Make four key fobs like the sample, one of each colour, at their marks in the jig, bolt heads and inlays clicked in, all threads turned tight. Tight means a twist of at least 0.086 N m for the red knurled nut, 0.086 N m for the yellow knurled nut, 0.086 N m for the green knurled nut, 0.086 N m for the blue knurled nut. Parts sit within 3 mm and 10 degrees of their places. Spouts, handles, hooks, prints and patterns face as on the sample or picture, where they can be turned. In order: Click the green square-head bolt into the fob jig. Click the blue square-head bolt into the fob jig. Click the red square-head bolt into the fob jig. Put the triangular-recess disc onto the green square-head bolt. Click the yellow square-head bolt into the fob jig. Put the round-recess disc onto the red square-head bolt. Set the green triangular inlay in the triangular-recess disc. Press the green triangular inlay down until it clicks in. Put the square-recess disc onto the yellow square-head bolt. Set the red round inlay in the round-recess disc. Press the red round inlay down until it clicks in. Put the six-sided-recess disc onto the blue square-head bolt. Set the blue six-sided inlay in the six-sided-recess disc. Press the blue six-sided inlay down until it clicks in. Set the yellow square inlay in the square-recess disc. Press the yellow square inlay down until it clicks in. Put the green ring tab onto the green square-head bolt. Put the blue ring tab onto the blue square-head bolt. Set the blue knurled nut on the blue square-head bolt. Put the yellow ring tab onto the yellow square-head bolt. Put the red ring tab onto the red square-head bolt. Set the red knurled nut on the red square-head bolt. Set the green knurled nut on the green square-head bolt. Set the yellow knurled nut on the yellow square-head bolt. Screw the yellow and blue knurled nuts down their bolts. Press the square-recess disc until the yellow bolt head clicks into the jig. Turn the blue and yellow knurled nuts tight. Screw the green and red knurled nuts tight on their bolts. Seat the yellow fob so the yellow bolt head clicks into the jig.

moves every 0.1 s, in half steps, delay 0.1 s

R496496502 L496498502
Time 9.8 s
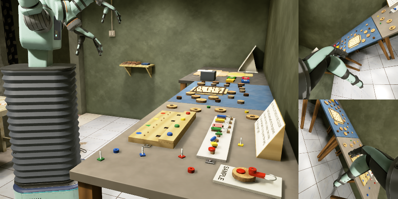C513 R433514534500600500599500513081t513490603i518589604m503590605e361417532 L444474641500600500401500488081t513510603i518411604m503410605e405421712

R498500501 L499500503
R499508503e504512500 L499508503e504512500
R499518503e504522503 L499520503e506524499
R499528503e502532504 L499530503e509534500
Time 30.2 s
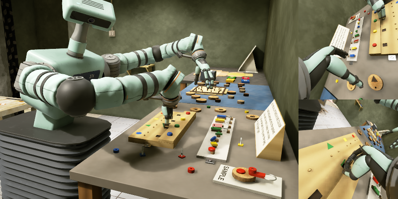C513 R515573461500600500517500599000t515532590i516545591m506538553e455531394 L557547521500600500460500592081t513510603i518411604m503410605e510517603

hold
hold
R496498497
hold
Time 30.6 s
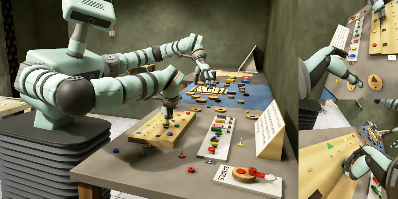C513 R515573461500600500517500599000t515532590i516545591m506537556e455531394 L557547521500600500460500592081t513510603i518411604m503410605e510517603

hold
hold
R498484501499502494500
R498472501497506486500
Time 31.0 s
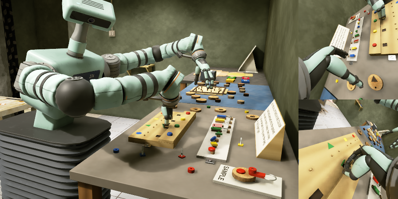C513 R515573460500600500517500599000t515532590i516545591m506537556e455531393 L557547521500600500460500592081t513510603i518411604m503410605e510517603

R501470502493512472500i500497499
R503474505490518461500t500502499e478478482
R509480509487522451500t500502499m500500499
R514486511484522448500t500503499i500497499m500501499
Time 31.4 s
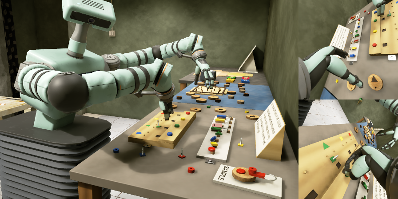C513 R517567461524597492528501596000t515533590i516543591m506537556e450526389 L557547521499600500460500592081t513510603i518411604m503410605e510518603

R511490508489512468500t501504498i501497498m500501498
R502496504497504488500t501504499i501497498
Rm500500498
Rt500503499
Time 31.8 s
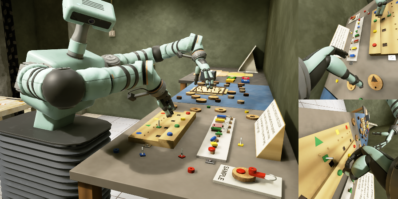C513 R519566462542589484536500593000t515534589i516543591m506538554e450525389 L557547522500600500460500592081t513510603i518411604m503410605e510518603

Rt500501500i500499500m499500500
R491488500502502504500t500499500i499500500m500500502
R484476499504504509500t500496500i499505500m500500505
R474478497508510521500t500493500i499509500m500499507
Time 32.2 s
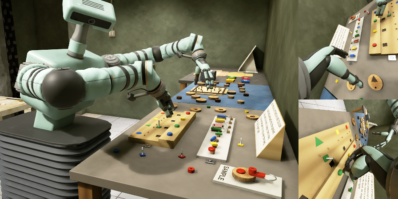C513 R519565462541590484537500593000t515534590i516543591m505537554e449525389 L557547521500600500460500592081t513510603i518411604m503410605e510518603

R462486496515516535500i499509500m500499506
R460500495519520540500t500495501m500500504
R466512494521520539500
R478518495517516532500m500500501
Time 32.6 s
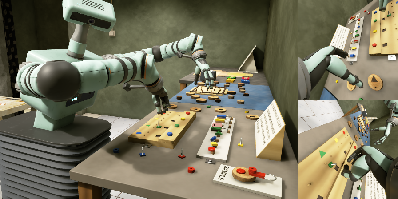C513 R510564462514599492548500588006t515527590i515553591m505537561e447521388 L557547521500600500460500592081t513510603i518411604m503410605e510518603

R489518496513510523500m500500501
R497512499506506513500
R498504501503502505500
hold
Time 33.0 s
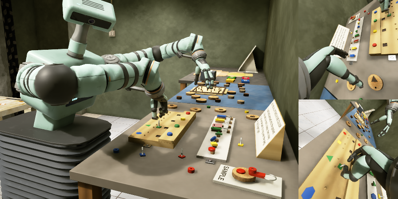C513 R508567461500600499554501584007t515525591i515553591m505537562e447523388 L557547521500600500460500592081t513510603i518411604m503410605e510518603

R497496499
hold
R498502501
R498508501499502498500
R497516499
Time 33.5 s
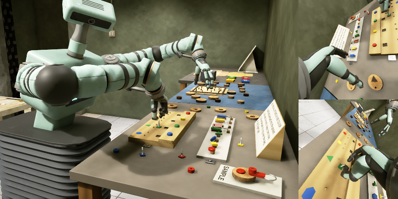C513 R508568461499600500554501584007t515525591i515553591m505537562e447524388 L557547521500600500460500592081t513510603i518411604m503410605e510518603

R497522499499502498500
R498520501
R498514501
R497506499
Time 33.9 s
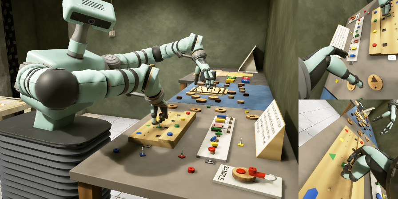C513 R508573461500600499555501583007t515525591i515553591m505537562e447526388 L557547521500600500460500592081t513510603i518411604m503410605e510518603

hold
hold
R498498501t500501499i500499500
Rt500505499i500495500
Rt500505500
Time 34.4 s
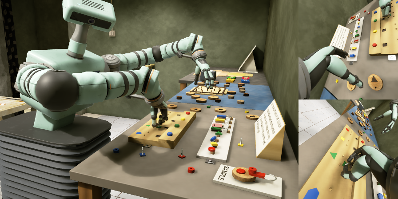C513 R508574461500600499555501583005t515527590i515552591m505537562e447526387 L557547521500600500460500592081t513510603i518411604m503410605e510518603

Rt500503500i501495500
Rt500502500i501495500
Rt500502500i501495500
Rt500503500i501495500
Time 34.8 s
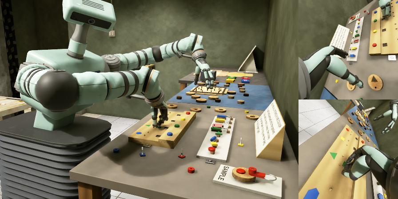C513 R508574461500600499555501583000t515530590i516546592m505537562e447526387 L557547521500600500460500592081t513510603i518411604m503410605e510518603

Rt500501500i499500500
Rt500501499i500499499
Rt500503497i500497497m500500497
Rt500503498
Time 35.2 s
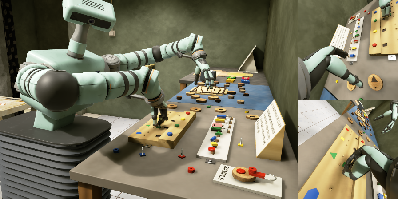C513 R508574461500600499555501583000t515531590i516545591m505537562e447526387 L557547521500600500460500592081t513510603i518411604m503410605e510518603

Ri501496498
Rm500500497
Rt501503499
Rm500500497
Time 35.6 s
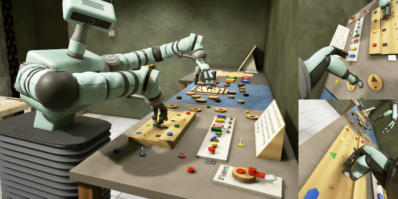C513 R508574461500600499555501583000t515531590i516544591m505537558e447526387 L557547521500600500460500592081t513510603i518411604m503410605e510518603

Ri500497499m500500497
R498486501
R502474499t500503499
R514474497500498500500
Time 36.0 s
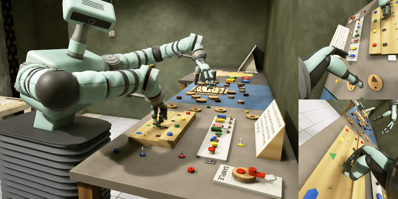C513 R508572461500600500555500583000t515531590i516544592m506537555e447526388 L557547521500600500460500592081t513510603i518411604m503410605e510518603

R532484498502494499500
R532498498
R519512498500498500500t501504499i501496498
R506512499t501504498m500501499
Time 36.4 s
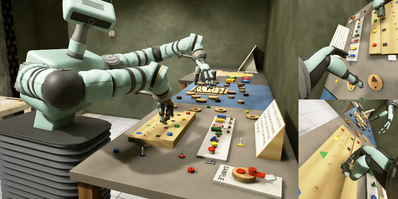C513 R514570461500600500553500585000t515531590i516544592m506537555e450526389 L557547521500600500460500592081t513510603i518411604m503410605e510518603

hold
Rm500501498
hold
Rt500502500i500497499m500499500
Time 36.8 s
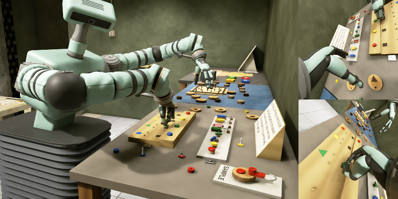C513 R515572461500600500553500585000t515532590i516544592m506538553e451527390 L557547521500600500460500592081t513510603i518411604m503410605e510517603

R497498499501500497500m500499502
R497496499501500493500t500502499m500499503
R498496501501500493500
R498498501502502495500
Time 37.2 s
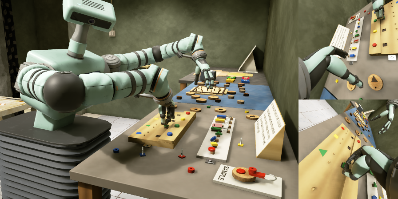C513 R515572461503600501553498585000t515531591i516544592m506537555e450527389 L557547521500600500460500592081t513510603i518411604m503410605e510518603

R498498501502502495500
R498498501501500497500
R497500499
R497502499
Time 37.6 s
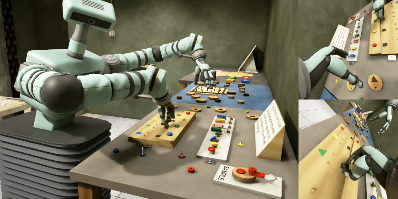C513 R515572461505600501553496585000t515531590i516544592m506537556e449528389 L557547521500600500460500592081t513510603i518411604m503410605e510518603

R498504501i501497498m500500501
R498504501
R496502500500494500500t500503499
R496500500500486500500
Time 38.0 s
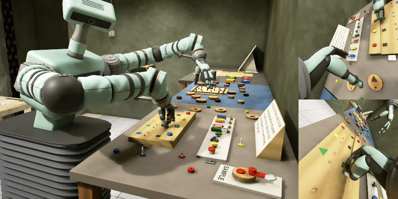C513 R515573461505600501552496586000t515531590i516544592m506537557e449529389 L557547521500600500460500592081t513510603i518411604m503410605e510518603

R496500502500500500500m500500499
R499498503500522500500
R500498500500512500500
R501496497500484500500
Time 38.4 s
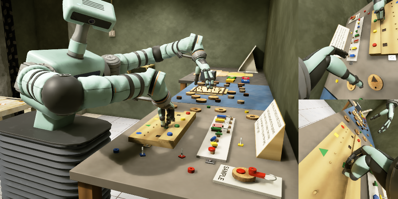C513 R515574461505600501556496583000t514531590i516544592m506537556e449529389 L557547521500600500460500592081t513510603i518411604m503410605e510518603

R501498497500488500500e504502503
R498498496500516500500t501503498
R495496498499512498500t501504498
R493498499501484497500m500500499
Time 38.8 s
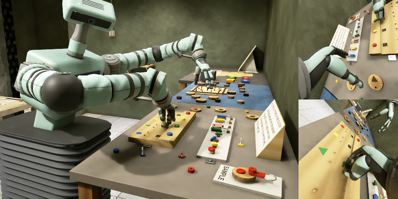C513 R515574461505600501556496583000t515531590i516544592m506537556e449528389 L557547521500600500460500592081t513510603i518411604m503410605e510517603

R496500500i500496498
R498502501501502502500
R498504501500510500500t500502499i500496498
R498508501500506500500i501497498
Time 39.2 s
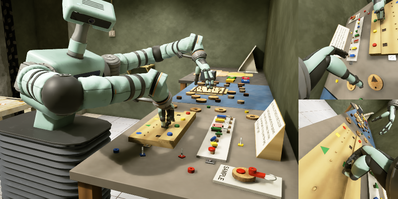C513 R515574461505600502552496585000t515532590i516544592m506537555e449529389 L557547521500600500460500592081t513510603i518411604m503410605e510517603

R498514501t501502499m500500501
R499516498t501503499i501497498
R497518499i500497499
R497522499i500496499m500501499
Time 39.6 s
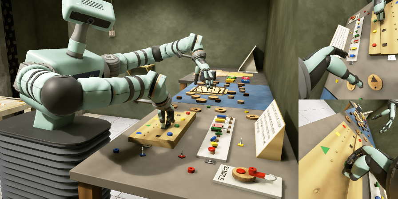C513 R515576461506600502553495585000t515531589i516544590m506537556e449529389 L557546522500600500460500592081t513510603i518411604m503410605e510517603

R499524498t500505499i500495499
R499528498m500501498
hold
hold
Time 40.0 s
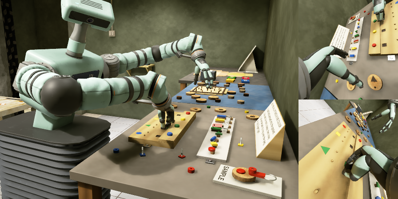C513 R515576461506600502553495585000t514530588i516544590m506538554e450530389 L557547522500600500460500592081t513510603i518411604m503410605e511518603

R498522496
R498512496
R498504496
R498494496
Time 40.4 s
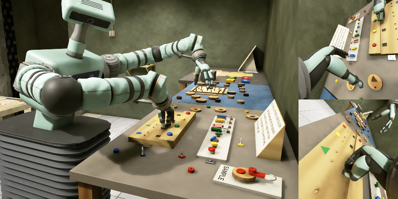C513 R515576461505600502553496585000t514531589i516544590m506538554e450530389 L557547522499600500460500592081t513510603i518411604m503410605e511518603

R499492498t501505499m500500499
R497494499
hold
Ri501495497
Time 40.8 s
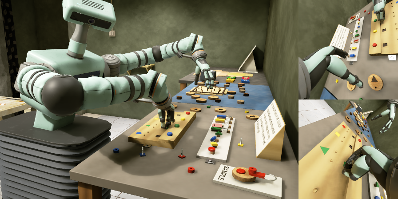C513 R515575461505600502553496585000t515531590i516544592m506538553e449529389 L557547521500600500460500592081t513510603i518411604m503410605e510517603

Rt500504498
Rt500502499i500498499
Rt500499500i500501500
R497496499
Rt500498500i500502500
Rt500497500i500502500
Rt500496500i499504500
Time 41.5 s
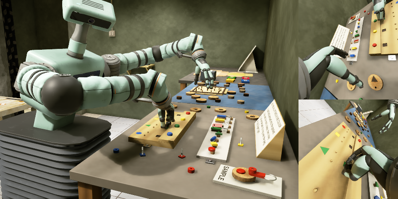C513 R515575461505600502553496585000t515530590i516546592m506538553e449529389 L557547521500600500460500592081t513510603i518411604m503410605e510517603

Rt500496500i499507499m500499504
Rt500498500m500500505
Rm500500505
Rm500500505
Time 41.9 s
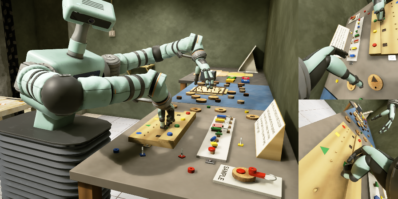C513 R515575461505600502553496585006t515526590i515552591m506537557e449529389 L557547521500600500460500592081t513510603i518411604m503410605e510517603

R498492501m500499504
R498484501m500499504
R497476499
R497470499
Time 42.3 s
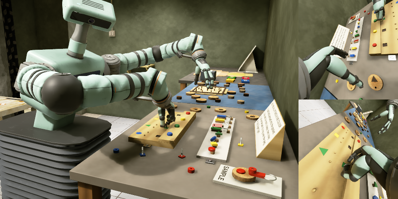C513 R515572461505600502553496585006t515526590i515553591m506536562e449528389 L557547521500600500460500592081t513510603i518411604m503410605e510517603

R498472501
R498478501
hold
R497494499
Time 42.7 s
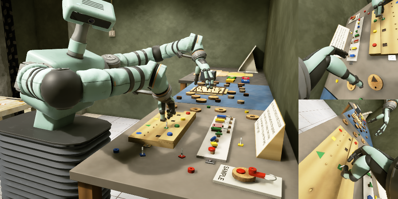C513 R515568461505600502553496585006t515526590i515553591m506536562e449526389 L557547521500600500460500592081t513510603i518411604m503410605e510517603

hold
hold
R495482494500498500500
R489466483500494500500
R480468459498488501500
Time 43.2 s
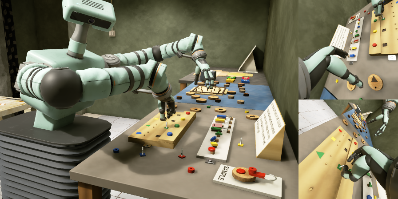C513 R515567460505600502553496585006t515526590i515553591m506536562e449525389 L557547521500600500460500592081t513510603i518411604m503410605e510517603

R469478435499480503500
R463488418499476503500
R461494410499474503500e450498475
R458496409499474503500e452498479
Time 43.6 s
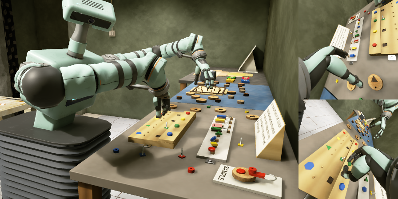C513 R509562447504600501541497591006t515526590i515553591m506536562e440524384 L557547521500600500460500592081t513510603i518411604m503410605e510517603

R458498409497474504500
R459502411497474504500
R460510413497474504500
R466524425497476504500
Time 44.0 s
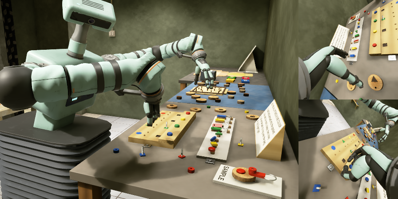C513 R500562428502600501522498597006t515526590i515553591m506536562e428523379 L557547521500600500460500592081t513510603i518411604m503410605e510517603

R475536443497480504500
R484538468497486504500
R492532488498490501500
R496518497498494501500
